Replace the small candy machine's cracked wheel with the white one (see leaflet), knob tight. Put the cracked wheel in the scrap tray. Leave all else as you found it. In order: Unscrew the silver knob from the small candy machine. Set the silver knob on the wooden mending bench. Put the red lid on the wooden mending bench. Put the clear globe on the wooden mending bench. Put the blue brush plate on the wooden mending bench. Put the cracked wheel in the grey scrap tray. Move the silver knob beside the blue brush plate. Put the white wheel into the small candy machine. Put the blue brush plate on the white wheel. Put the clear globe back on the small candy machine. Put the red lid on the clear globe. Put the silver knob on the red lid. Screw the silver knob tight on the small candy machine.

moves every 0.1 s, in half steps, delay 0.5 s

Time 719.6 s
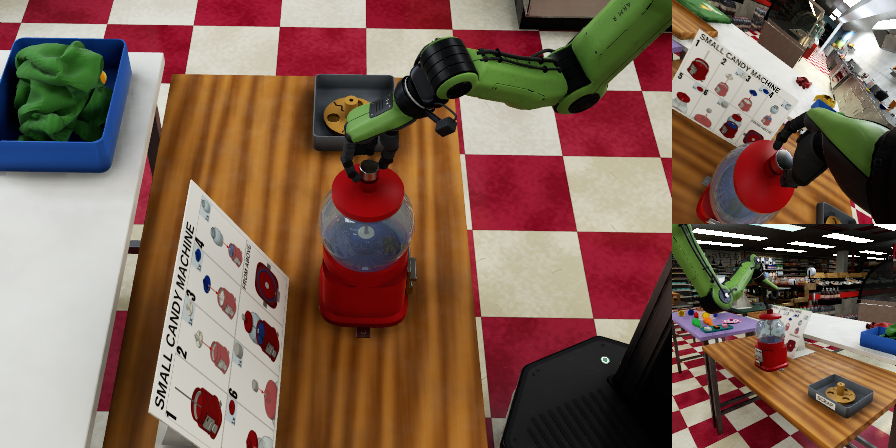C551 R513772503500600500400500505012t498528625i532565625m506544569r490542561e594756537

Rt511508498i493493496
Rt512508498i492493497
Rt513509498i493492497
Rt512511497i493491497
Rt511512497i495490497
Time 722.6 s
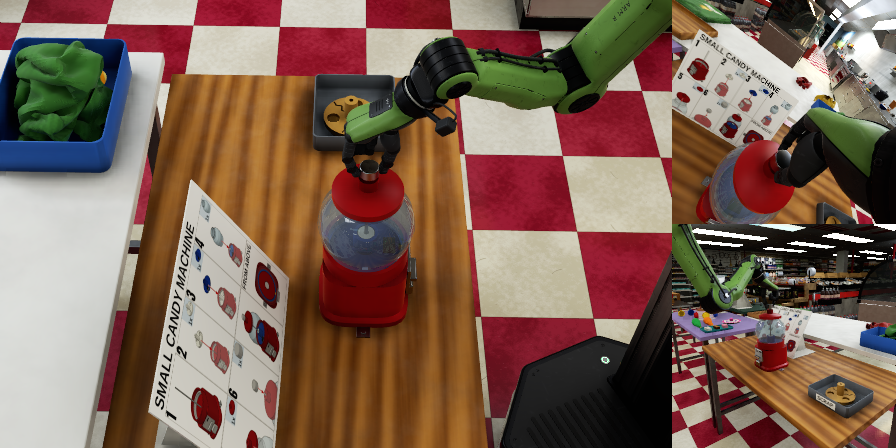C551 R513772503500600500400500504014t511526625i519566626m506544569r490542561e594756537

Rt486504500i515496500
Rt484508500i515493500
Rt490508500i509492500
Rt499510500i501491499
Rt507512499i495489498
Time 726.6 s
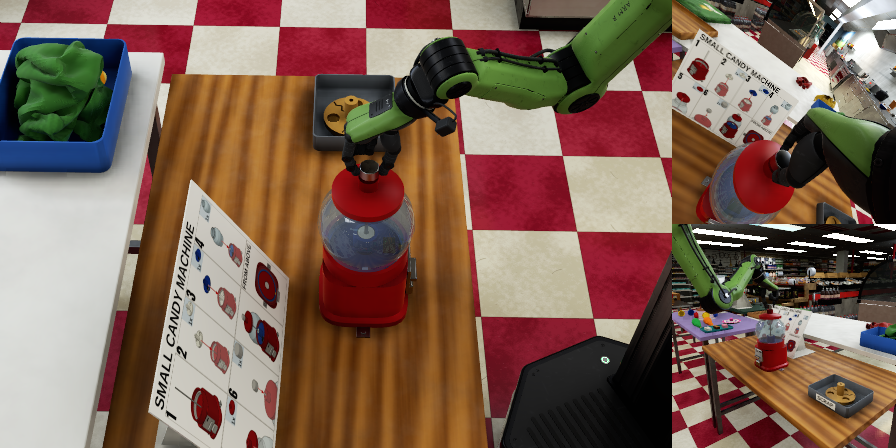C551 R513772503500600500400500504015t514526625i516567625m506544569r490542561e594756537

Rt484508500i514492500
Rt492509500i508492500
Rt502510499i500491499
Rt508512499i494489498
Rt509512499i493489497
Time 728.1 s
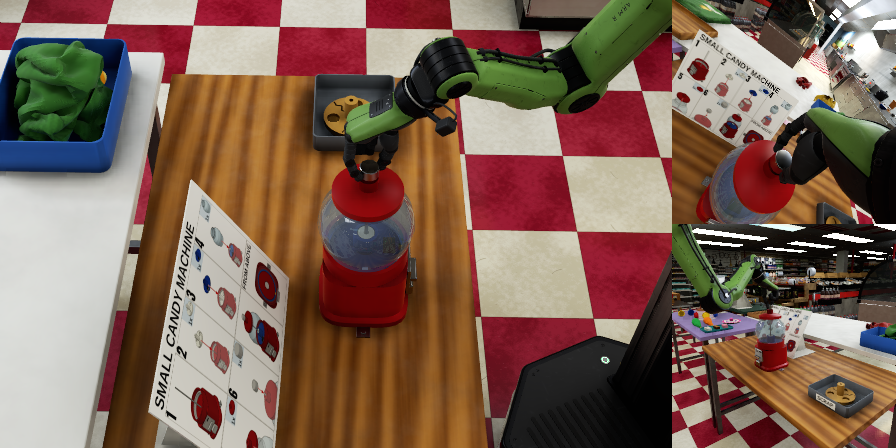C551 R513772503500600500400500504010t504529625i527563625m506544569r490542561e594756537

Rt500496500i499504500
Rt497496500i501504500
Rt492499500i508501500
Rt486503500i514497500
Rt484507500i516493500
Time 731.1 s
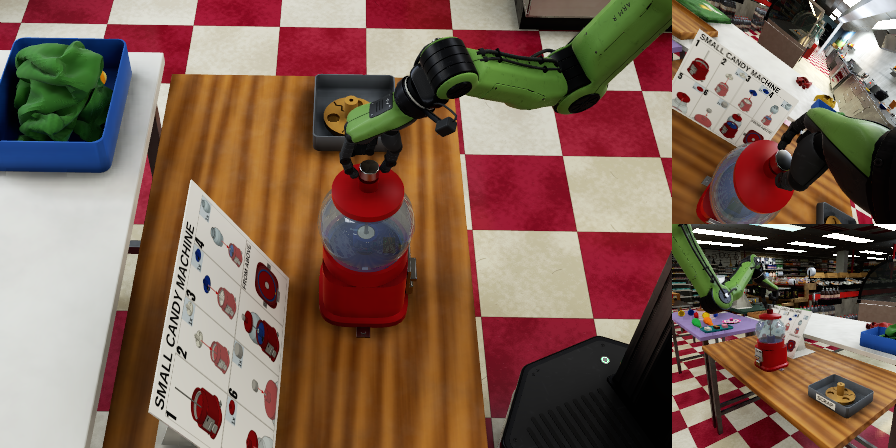C551 R513772503500600500400500505018t505524625i526569625m506544569r490542561e594756537

Rt511507499i495493497
Rt511508499i494493497
Rt512508498i493493497
Rt512508498i492492497
Rt513510497i493492497
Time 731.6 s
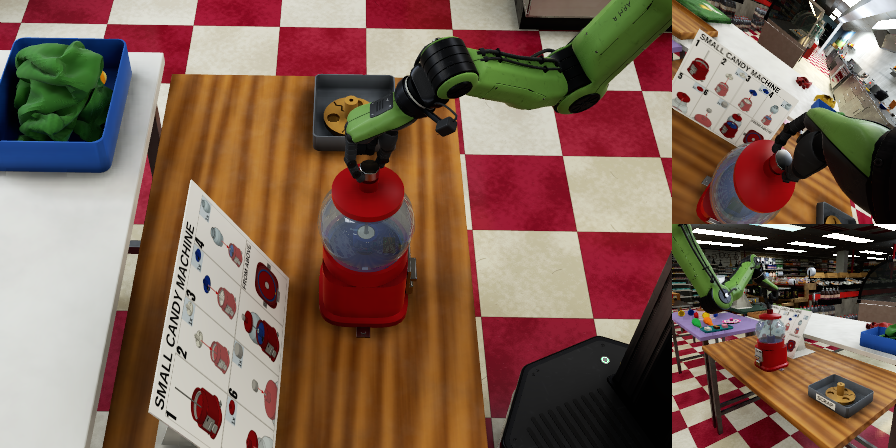C551 R513772503500600500400500505005t500532625i530561625m506544569r490542561e594756537

Rt512511497i493491497
Rt510512497
Rt506512497
Rt503507498i499494498
Rt502499499i499502499
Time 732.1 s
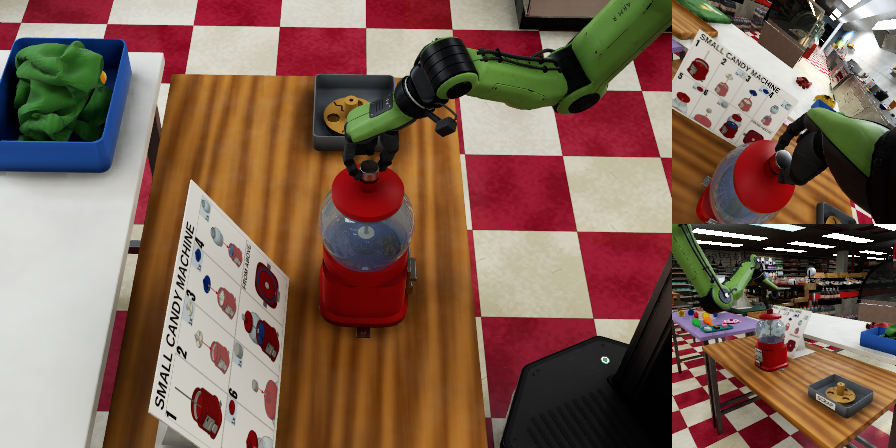C551 R513772503500600500400500504011t506528625i524564625m506544569r490542561e594756537

Rt502496500i499505500
hold
hold
hold
hold
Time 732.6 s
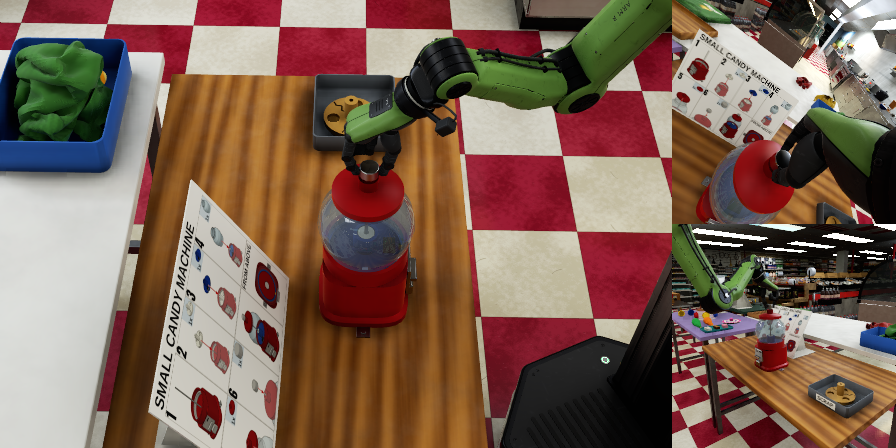C551 R513772503500600500400500504015t514526625i516567625m506544569r490542561e594756537

hold
Rt499500499m500499504r500499503
Rr500499504
Rt499504499i500498500m500499504r500499504
Rt500505500i501495500
Ri500495500
Rt500499500i500495500
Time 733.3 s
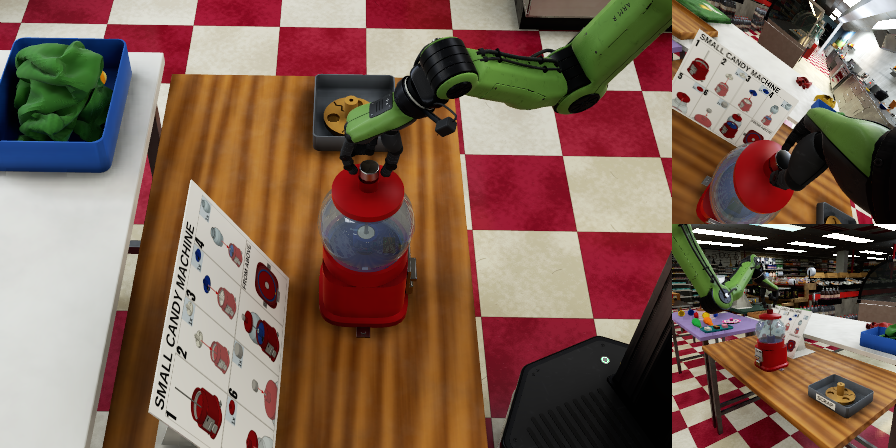C551 R513772503500600500400500505021t516522625i515572625m506544569r490542562e594756537

Rt500501500i500498500
Rt500508498i501492498m500501499r500500499
Rt501515496i502486496m500500497r500500497
Rt501517495i502484495m500500497
R500500500t501517495i502483495m500500497r500500497
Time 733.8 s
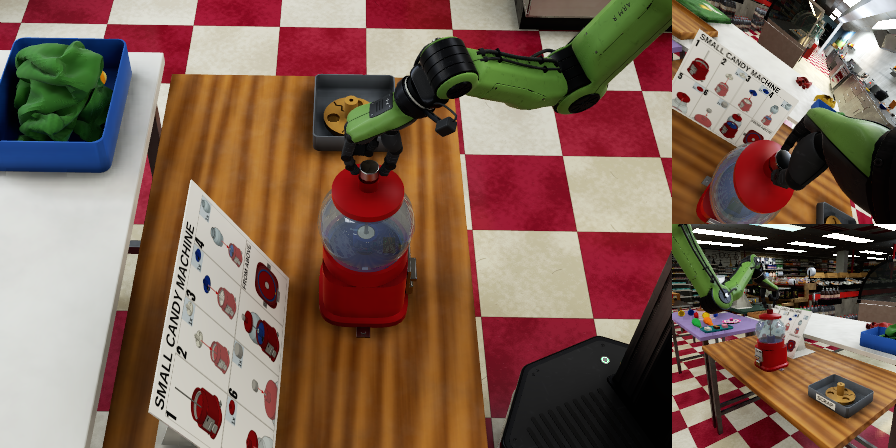C551 R513772503500600500400500505016t515525624i515569626m506543574r490541566e594756537

Rt501517496m500500497r500500497
Rm500500497
Rm500500497r500500497
hold
Rm500500497r500501497
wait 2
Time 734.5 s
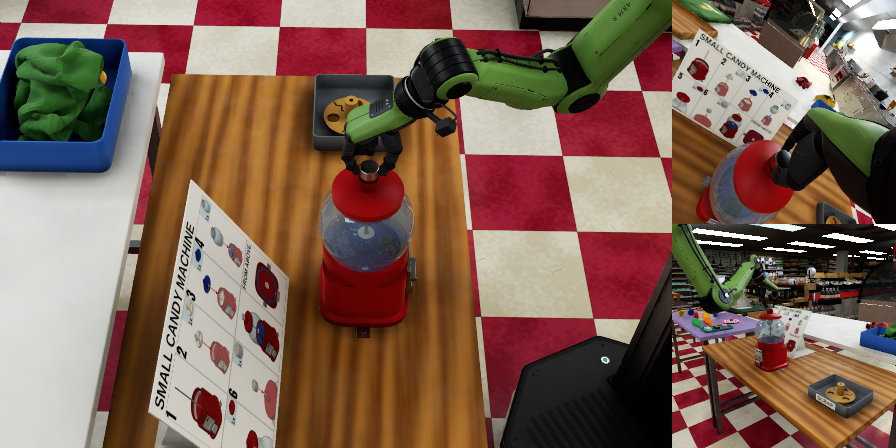C551 R513772503500600500400500505014t515526624i515567625m507543569r490541562e594756537

Rm500501498r500501498
hold
hold
hold
hold
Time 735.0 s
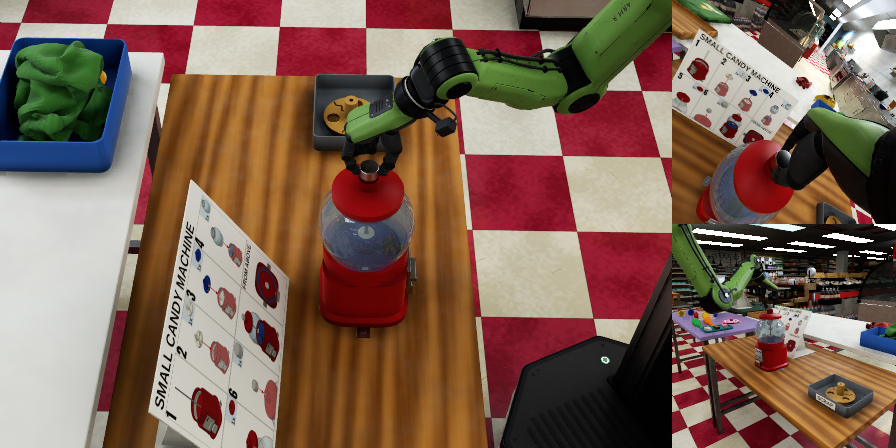C551 R513772503500600500400500505013t515526624i515567625m507543565r490542558e594756537

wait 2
Rt501514496i502487496m500500501r500500501
Rt500499500i500501500m500500502r500499502
Rt499495500i501505500m500500503
Rt494496500i505504500r500499502
Rt488500500i512500500m500500502r500500502
Rt484506500i515494500m500500502r500500502
Rt486508500i513492500r500500502
Rt496511500i505490499m500500502
Rt507514499i496487497r500500501
Rt514518498i491483495r500500501
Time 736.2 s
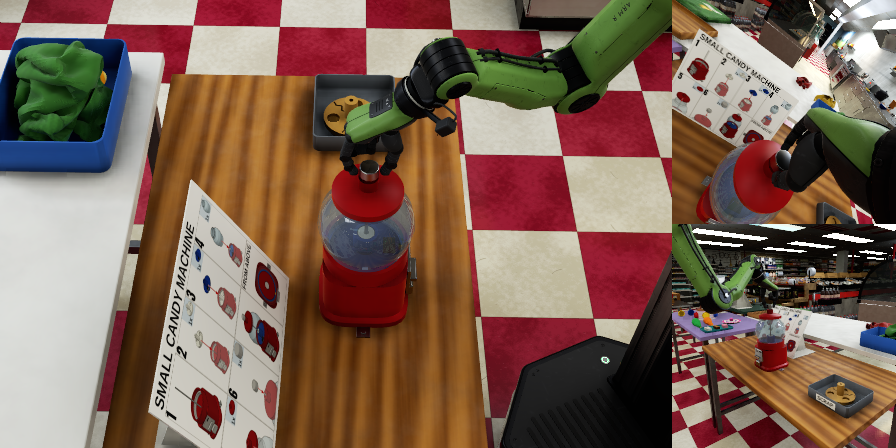C551 R513772503500600500400500505019t513523624i516571625m507544566r490541558e594756537

Rt516512499i492487496m500500501
hold
Rt515511498i492487495
Rt515513497i492487494
Rt515514496i492486494r500500501
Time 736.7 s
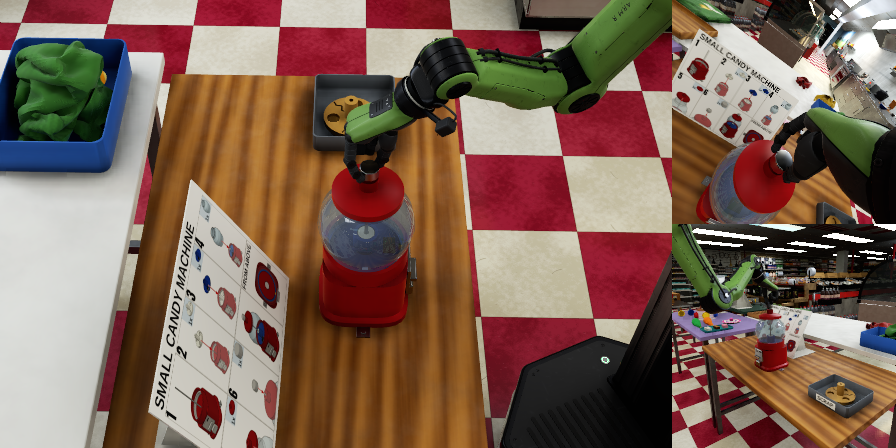C551 R513772503500600500400500505004t499533624i531560624m507544569r490541561e594756537

Rt515516495i493486494
Rt514518494i494485494
Rt513519494i495484494
Rm500500501
Rt503500499i497501499
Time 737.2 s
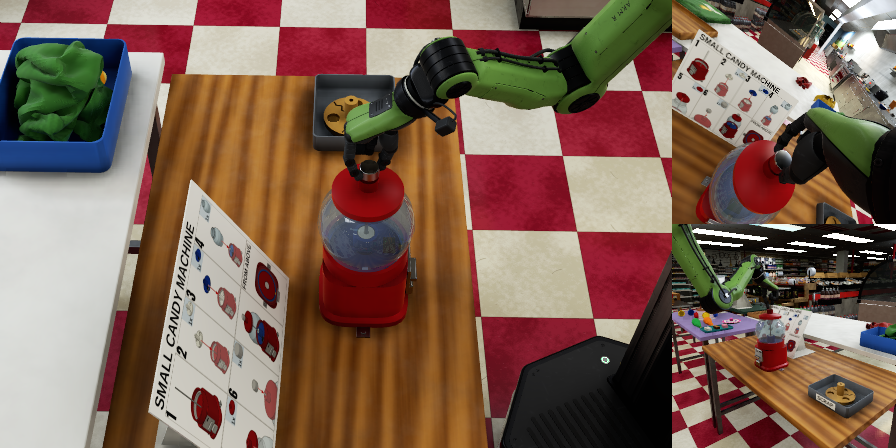C551 R513772503500600500400500504010t504529625i526563625m507544569r490541561e594756537

Rt501497499i499504500
Rt500496499i499505500
Rt497497500i503503500
Rt490500500i509500500
Rt485505500i515495500
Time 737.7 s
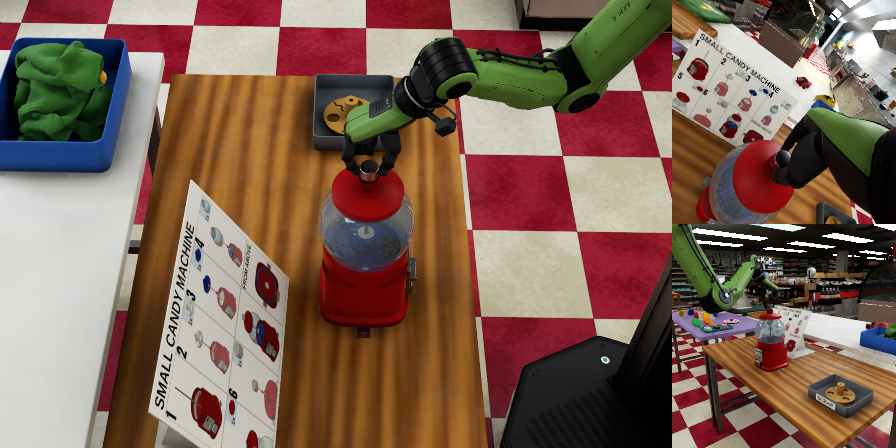C551 R513772503500600500400500504014t515526625i516566625m507544570r490541562e594756537

Rt484508500i514492500
Rt492509500i508491500
Rt503513500i499489498
Rt511517498i492484495
Rt514517497i491484494
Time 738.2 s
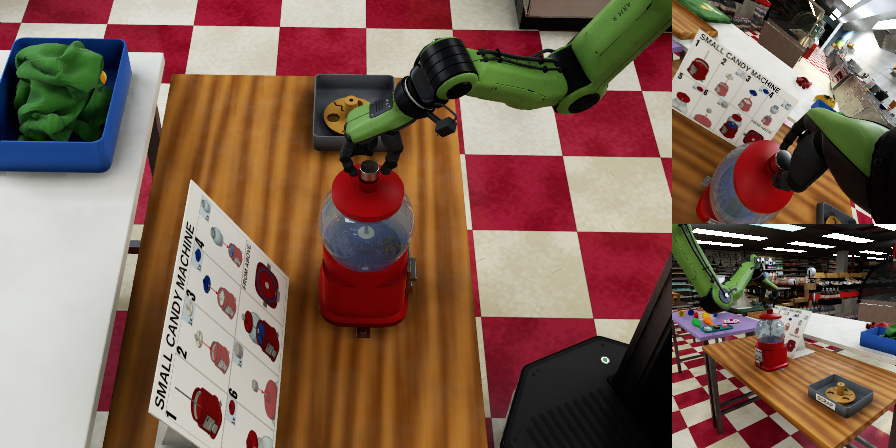C551 R513772503500600500400500505020t509522624i521570625m507544570r490541562e594756537

Rt515511499i492487496
Rt515511498
Rt516512498i493487495
Rt515514496i493486494
Rt514516495i492486493
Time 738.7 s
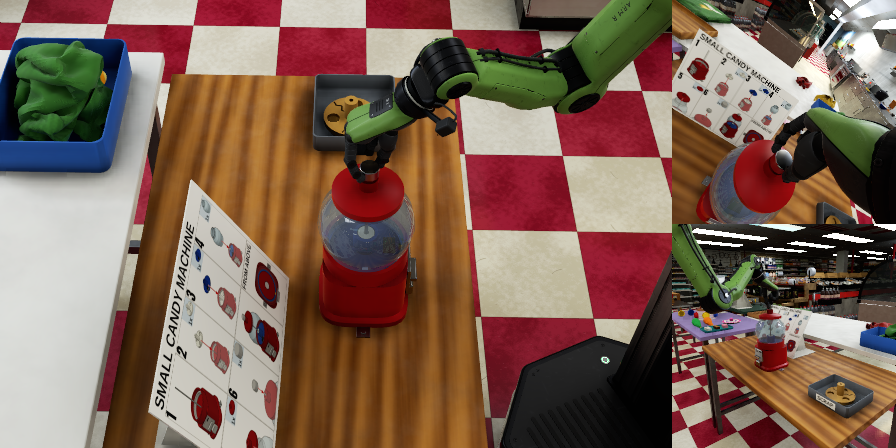C551 R513772503500600500400500505004t499533625i530560625m507544570r490541562e594756537

Rt514518494
Rt513519494i494484494
Rt511520494i496483494
Rt509520494
Rt501499499i498502500
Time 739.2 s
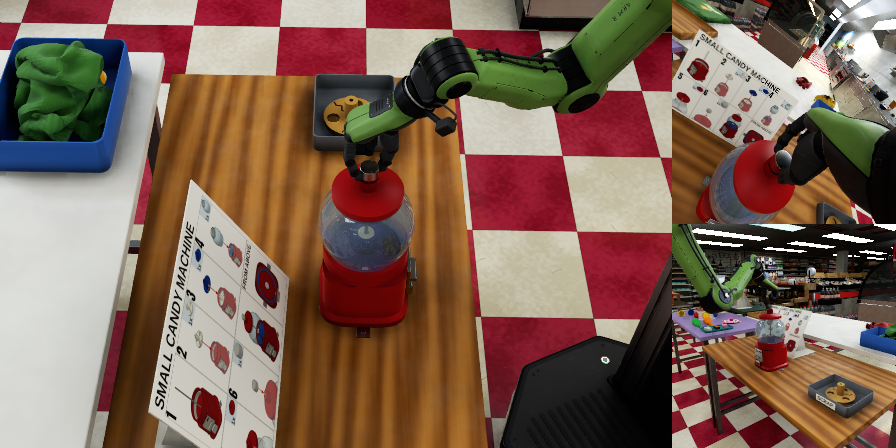C551 R513772503500600500400500504011t506528625i526563626m507544570r490541562e594756537

Rt499496499i500505500
Rt497496499i501505500
Rt492499500i507502500
Rt486503500i513498500
Rt484507500i516493500
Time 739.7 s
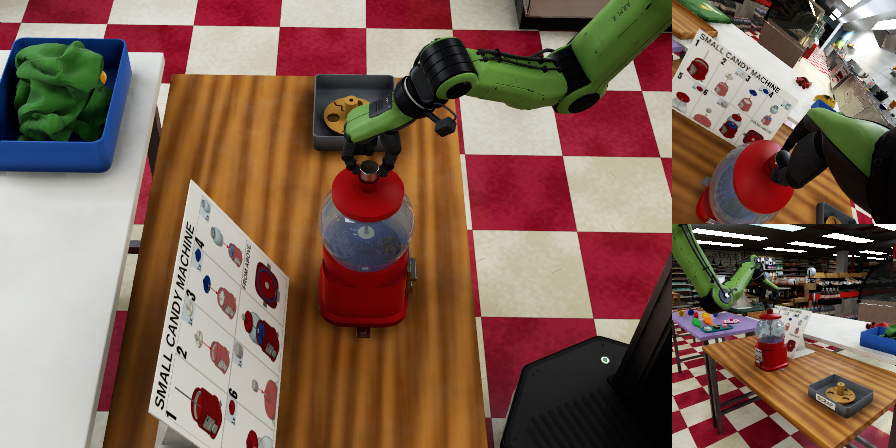C551 R513772503500600500400500504014t516526625i515566625m507544570r490541562e594756537

Rt488509500i511492500
Rt498511500i502490499
Rt509515499i494486496
Rt514517497i491483494
Rt516511499i492487496
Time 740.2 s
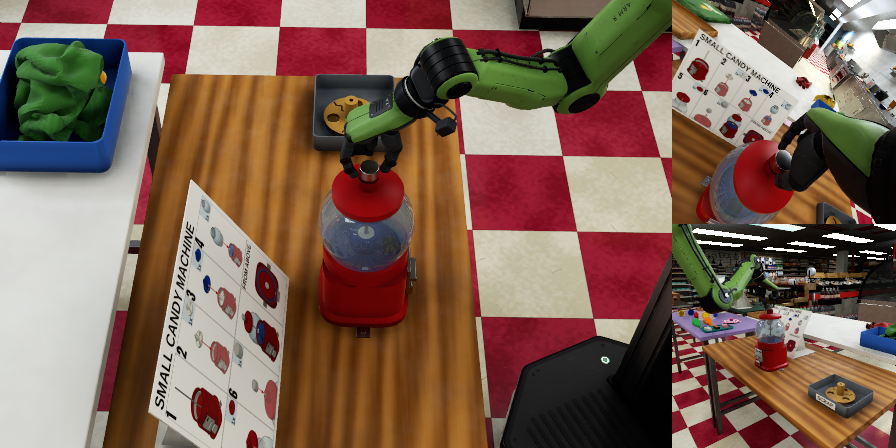C551 R513772503500600500400500505018t505524624i525570625m507544570r490541562e594756537

hold
Rt516512498i493487495
Rt515514497i493486494
Rt515515495i493486493
Rt515516495i493485494
